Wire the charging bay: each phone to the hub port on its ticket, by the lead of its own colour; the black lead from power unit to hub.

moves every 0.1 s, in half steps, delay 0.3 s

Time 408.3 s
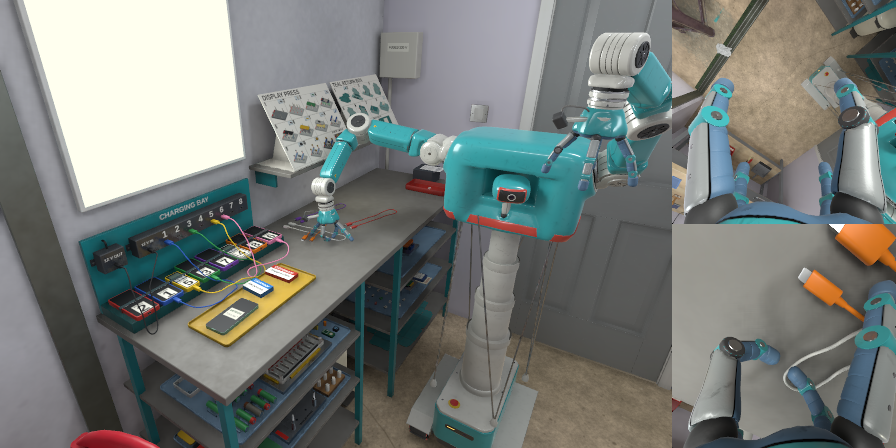C525 R492686605512599492555500584017t500485611i596500608m500515611r404500609e522589654 L621567439500600500417500556126t500573623i573500623m500427623r427500623e670546481

R501500502
hold
hold
hold
hold
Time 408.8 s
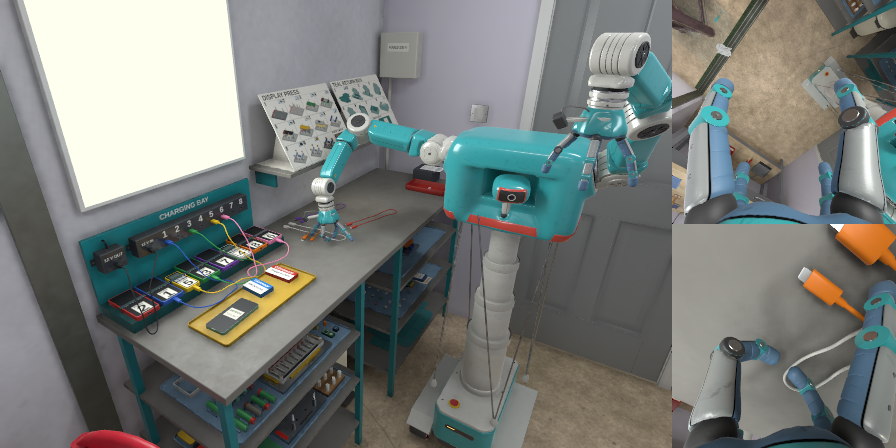C525 R492686606512599492555500584017t500485611i596500608m500515611r404500609e522589654 L621567439500600500417500556126t500573623i573500623m500427623r427500623e670546481

hold
R500500500
hold
R501500502
R501500502
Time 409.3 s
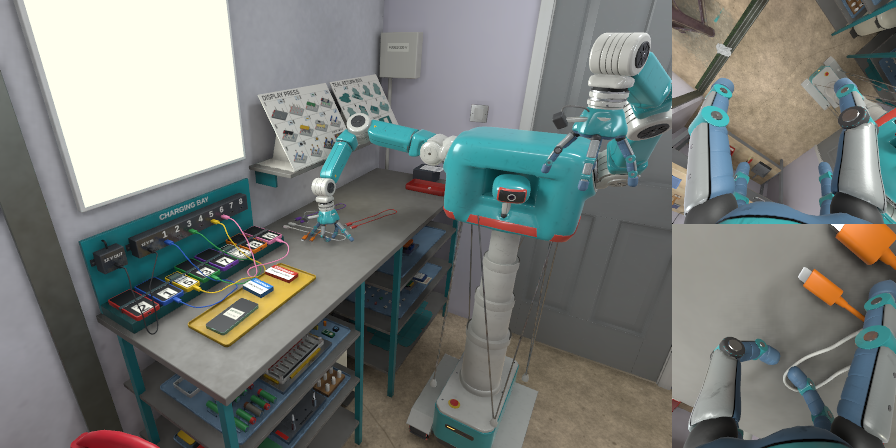C525 R492686606512599492555500584017t500485611i596500608m500515611r404500609e522589654 L621567439500600500417500556126t500573623i573500623m500427623r427500623e670546481

Ri499500501
hold
hold
R507498496
R515498490
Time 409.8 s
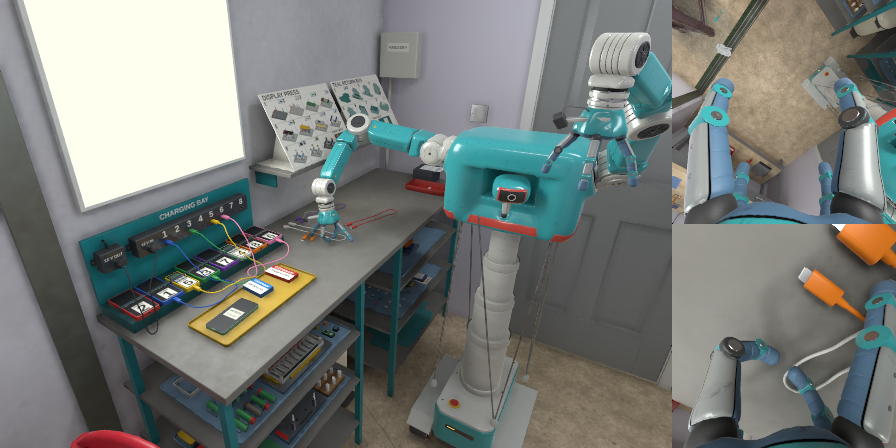C525 R492687605511599493555500584017t500485611i597500608m500515611r404500609e521589654 L621567439500600500417500556126t500573623i573500623m500427623r427500623e670546481

R524498482i498500502
R530498474
R536498469
R539498466
R540500463
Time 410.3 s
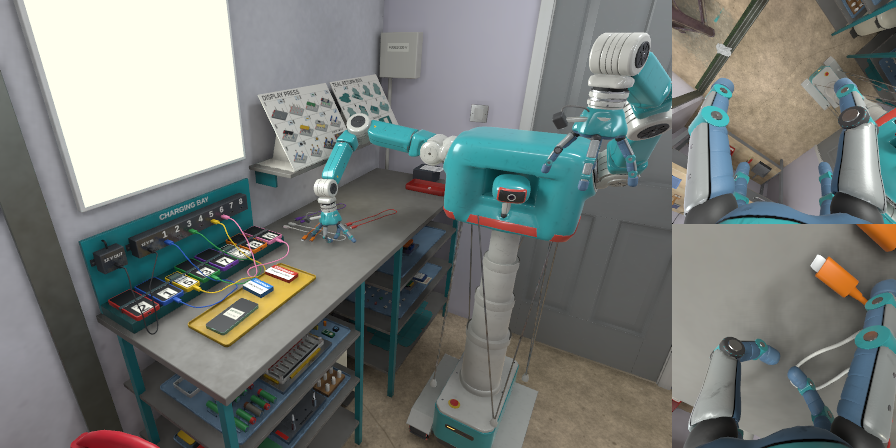C525 R495687603511599493555500584017t500485611i597500607m500515611r404500609e521589654 L621567439500600500417500556126t500573623i573500623m500427623r427500623e670546481

R536500462
R534498460i497500502
R533498459i497500503
R530498461
R527498467
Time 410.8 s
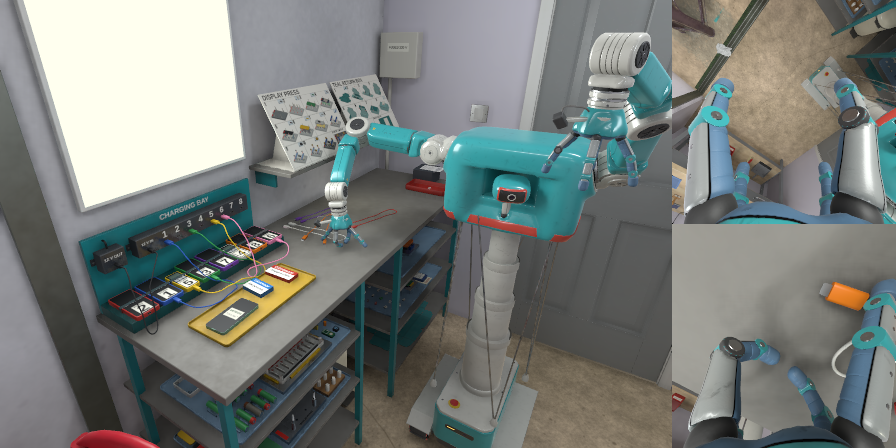C525 R505687594511599493555500584017t500485611i597500607m500515611r404500609e520593653 L621567439500600500417500556126t500573623i573500623m500427623r427500623e670546481

R523500475i498500502
R514500483i497500503
R508498491
R503498497
hold
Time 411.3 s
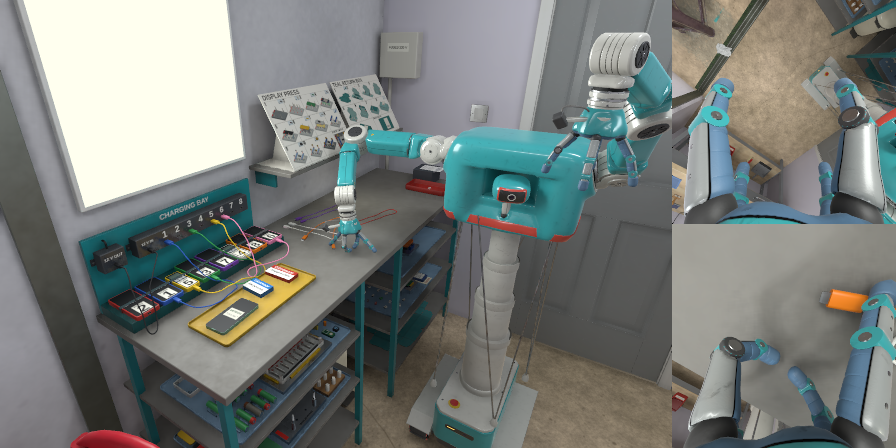C525 R513687584511599493555500584017t500485611i597500608m500515611r404500609e519600651 L621567439500600500417500556126t500573623i573500623m500427623r427500623e670546481

Ri497500503
R501498502
R498490501
R493478504496504498500
R481468508489514499500i499500500
R468462512481524503500i501500498
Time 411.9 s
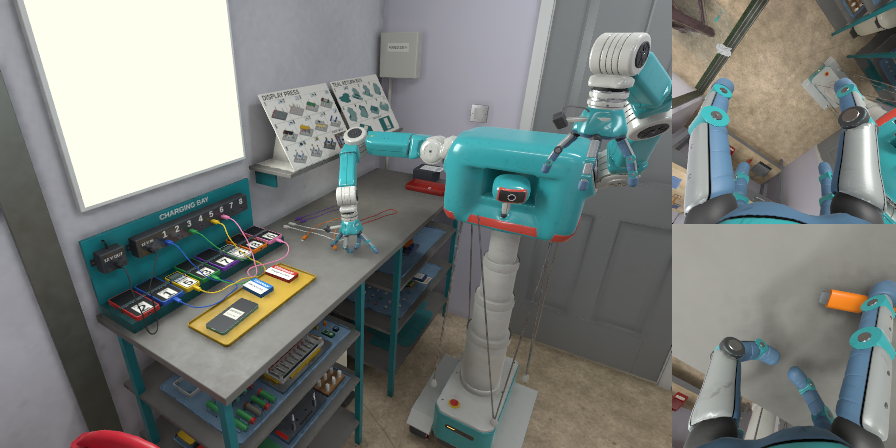C525 R513686583511599492555500584017t500485611i596500609m500515611r404500609e518601650 L621567439500600500417500556126t500573623i573500623m500427623r427500623e670546481

R451460513471538506500i503500497
R439462515462548509500i503500497
R435464516459552514500
R432468516460550518500
R430480526466546522500
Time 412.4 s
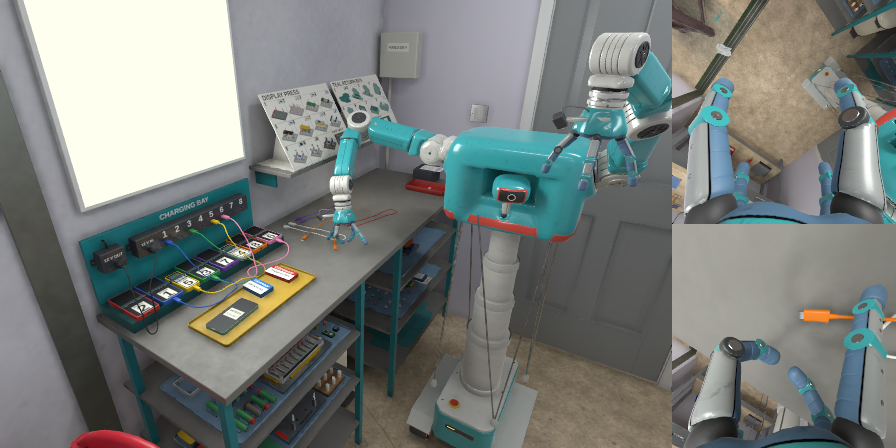C525 R504678584505596473572515568017t500485611i593500612m500515611r404500609e521586653 L621567439500600500417500556126t500573623i573500623m500427623r427500623e670546481

R428490536471544525500
R429500540477538525500
R432506543481534524500
R436510542485530526500
R446512538488526523500
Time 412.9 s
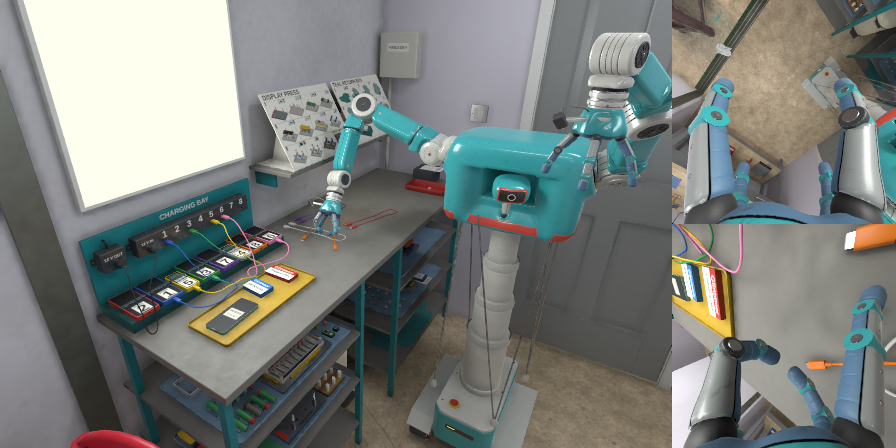C525 R484672591470581449586546522017t500485611i592500612m500515611r404500609e526569651 L621567439500600500417500556126t500573623i573500623m500427623r427500623e670546481

R465516527493518516500
R483520514497510508500
R494518505
R498512501
R500506500
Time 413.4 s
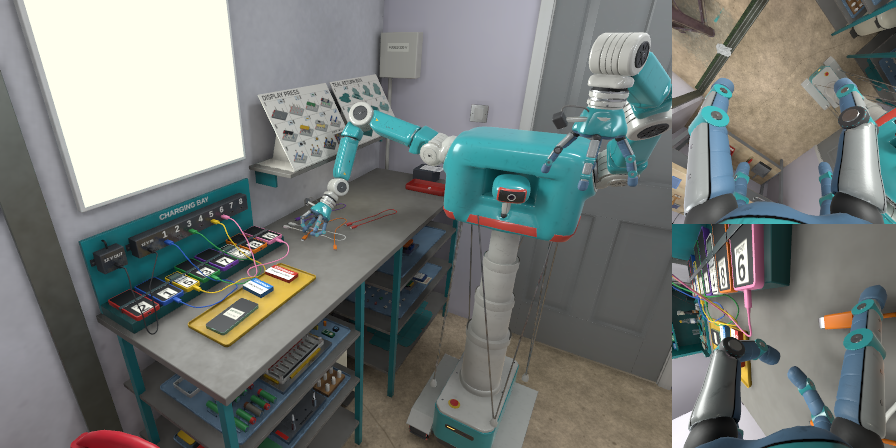C525 R470676600445567451578562497017t500485611i592500612m500515611r404500609e524577653 L621567439500600500417500556126t500573623i573500623m500427623r427500623e670546481

Ri503500497
Ri504500497
R500498500500500500500
Ri504500496
Ri505500495
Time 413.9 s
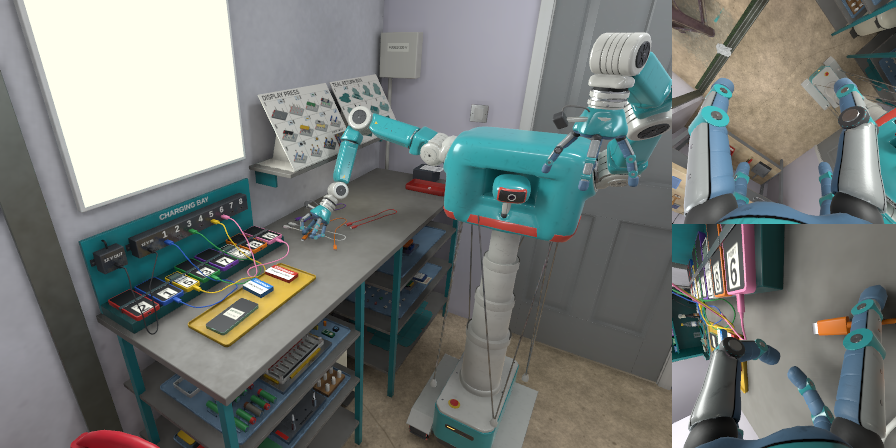C525 R469679600444567451578563496017t500485611i592500612m500515611r404500609e524581655 L621567439500600500417500556126t500573623i573500623m500427623r427500623e670546481

R503498500i503500497
R503500500i504500496
hold
R501502502i504500496
Ri504500495
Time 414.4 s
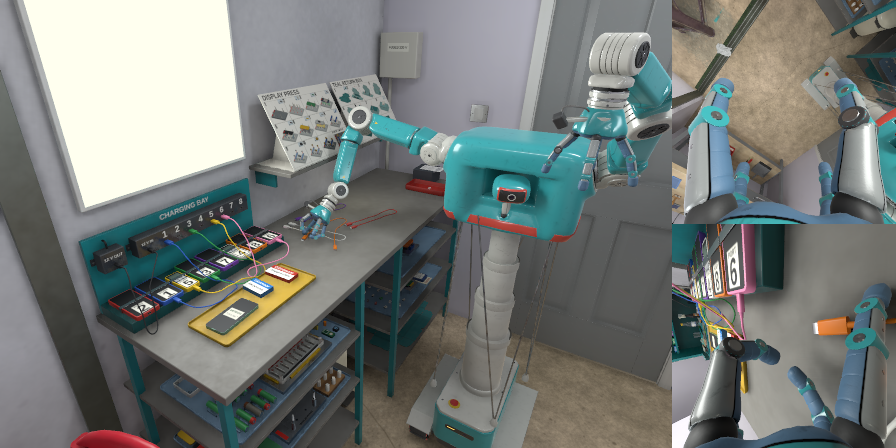C525 R469679600443567451578563496017t500485611i594500611m500515611r404500609e524581655 L621567439500600500417500556126t500573623i573500623m500427623r427500623e670546481

R501502502
Ri505500495
hold
Ri505500494
Ri505500494
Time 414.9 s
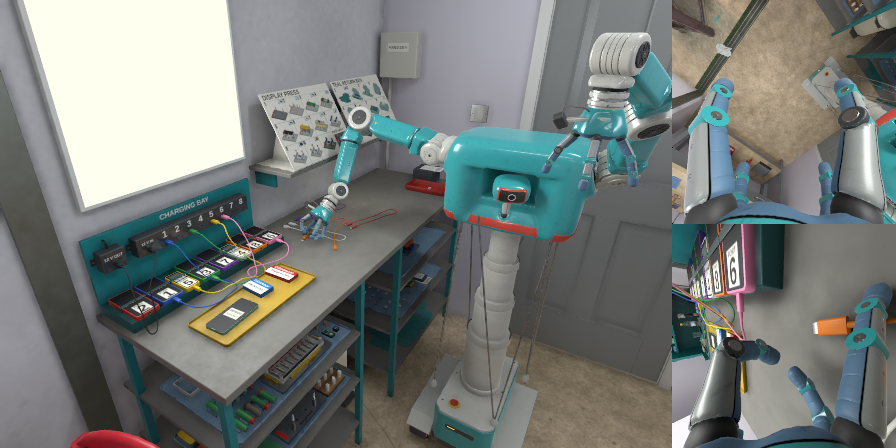C525 R469679600443567452577563496017t500485611i594500610m500515611r404500609e524582655 L621567439500600500417500556126t500573623i573500623m500427623r427500623e670546481

R501502502i505500494
Ri505500494
R501504502i505500494
Ri505500493
Ri501500496
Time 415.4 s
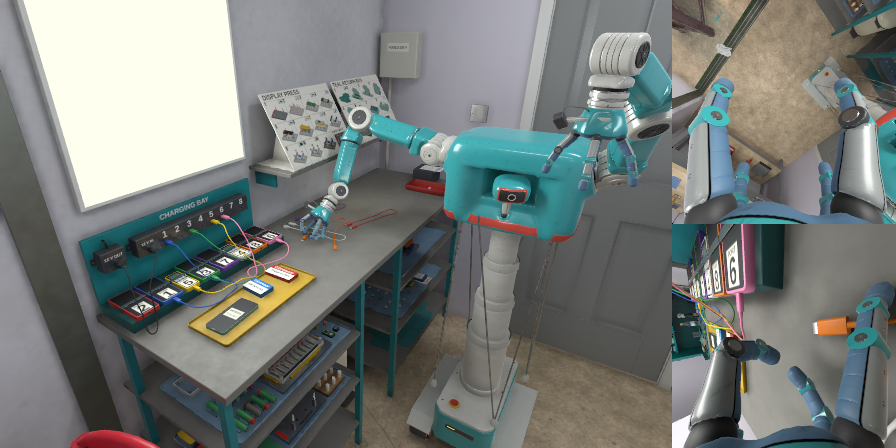C525 R469679600443567452577563496017t500485611i595500609m500515611r404500609e524582655 L621567439500600500417500556126t500573623i573500623m500427623r427500623e670546481

Ri502500496
R501502502i502500495
Ri503500495
Ri504500494
R501504502i504500493
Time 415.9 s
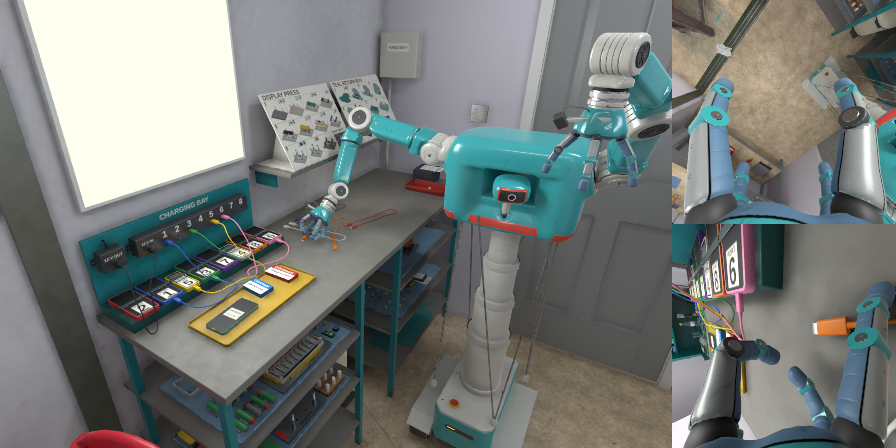C525 R469679600443567452577563497017t500485611i595500609m500515611r404500609e524582655 L621567439500600500417500556126t500573623i573500623m500427623r427500623e670546481

Ri505500492
R501504502i506500492
Ri506500491
R501504502i507500490
Ri507500489
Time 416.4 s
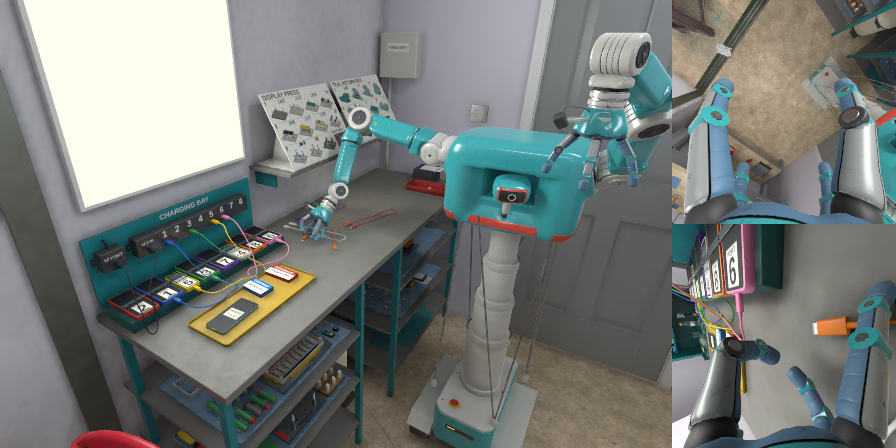C525 R469679600443567452577563497017t500485611i596500608m500515611r404500609e524582655 L621567439500600500417500556126t500573623i573500623m500427623r427500623e670546481

Ri507500489
Ri506500490
R503502500i504500492
R509500495i503500493
R518500487i503500494
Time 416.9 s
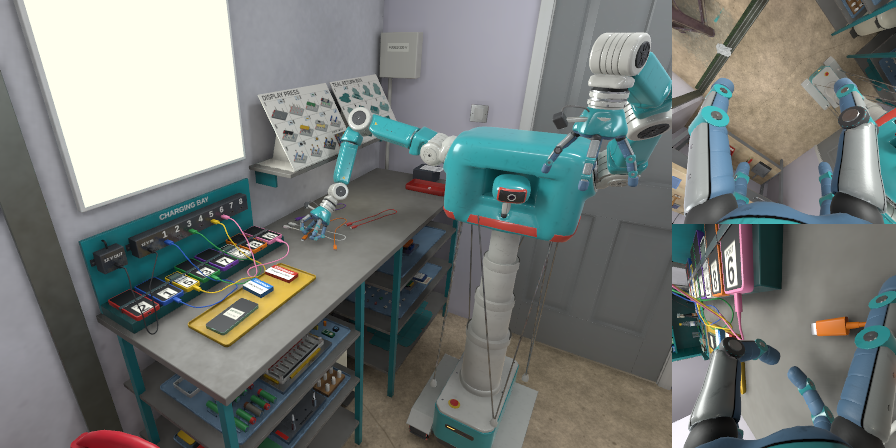C525 R469680600443567452577563496017t500485611i602500602m500515611r404500609e524582655 L621567439500600500417500556126t500573623i573500623m500427623r427500623e670546481

R530500477i502500494
R538498470i502500495
R542498464496502498500i501500496
R543500461i501500496
R543500461i500500497
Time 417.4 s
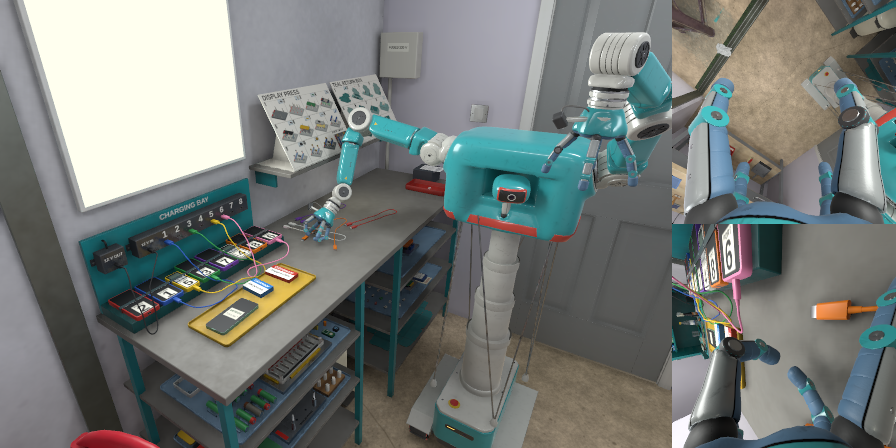C525 R474680597443567452578563496017t500485611i605500599m500515611r404500609e524583655 L621567439500600500417500556126t500573623i573500623m500427623r427500623e670546481

R538500465i499500498
R529498470i499500499
R520498477i498500499
R511500488i498500500
Ri497500501
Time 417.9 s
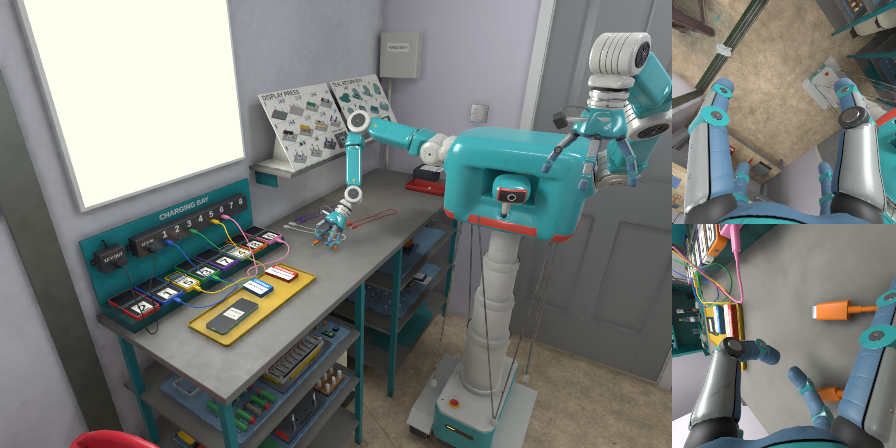C525 R485680587443567452578563495017t500485611i605500599m500515611r404500609e523586655 L621567439500600500417500556126t500573623i573500623m500427623r427500623e670546481

Ri497500501
Ri496500502
R499498498t500496500i496500502m500504500
R499490498497498500500i496500502
R499482498496496498500i497500501
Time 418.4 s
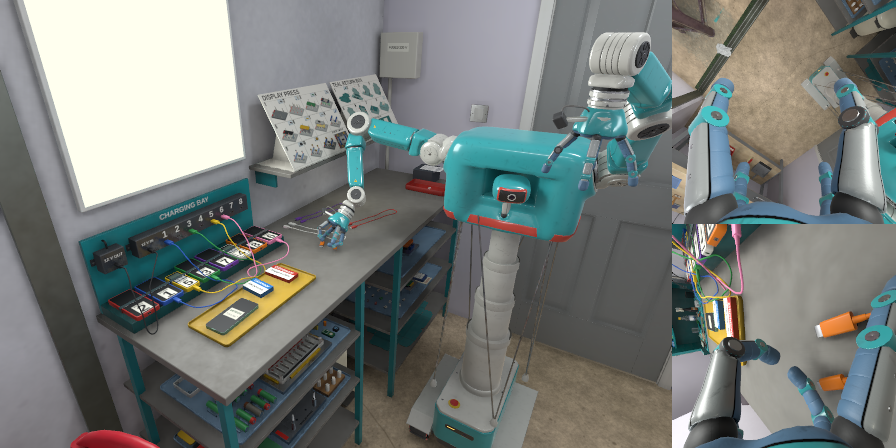C525 R487680585443567452578563496017t500485611i603500601m500515611r404500609e522587655 L621567439500600500417500556126t500573623i573500623m500427623r427500623e670546481

R497472500499490496500i499500499
R500468503503480492500i499500500
R504474505510464487500
R504482505515452484500i501500500
R504488507520452486500
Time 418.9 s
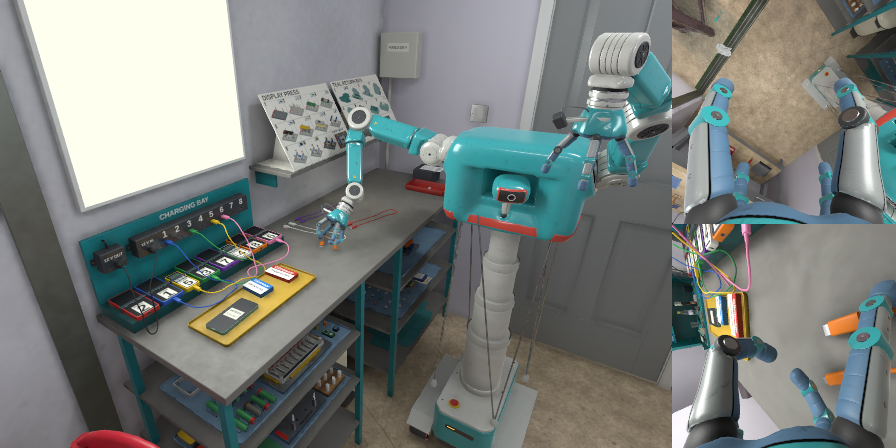C525 R486676585448568449579561500024t500481611i597500608m500519612r404500609e523582654 L620567439500600500417500556126t500573623i573500623m500427623r427500623e670546481

R505492509521454487500
R505492506521452487500i501500499
R507490505523444490500
R508490506529438494500
R508492509533436498500
